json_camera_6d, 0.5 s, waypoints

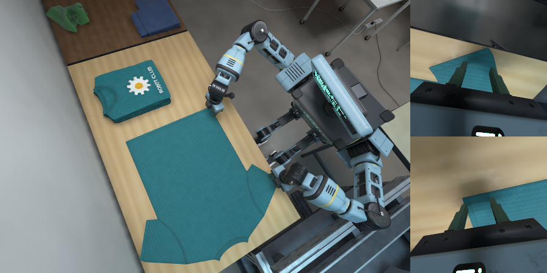R 38 -145 1086, -11 32 94, 46 86 -24, 51. L 348 225 997, -12 33 94, 46 85 -24, 51. Base. Camera 1005, 12 -32 -94
{"right": {"position": [0.038, -0.145, 1.086], "rotation": [0.882, -0.405, 0.242, 0.459, 0.855, -0.240], "gripper": 0.051}, "left": {"position": [0.348, 0.225, 0.997], "rotation": [0.877, -0.406, 0.256, 0.465, 0.852, -0.242], "gripper": 0.051}, "base": [0.000, 0.000, 0.000]}

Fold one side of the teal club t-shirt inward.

{"right": {"position": [0.036, -0.138, 1.107], "rotation": [0.882, -0.405, 0.243, 0.459, 0.855, -0.241], "gripper": 0.051}, "left": {"position": [0.347, 0.232, 1.018], "rotation": [0.879, -0.402, 0.255, 0.460, 0.855, -0.239], "gripper": 0.051}, "base": [0.000, 0.000, 0.000]}
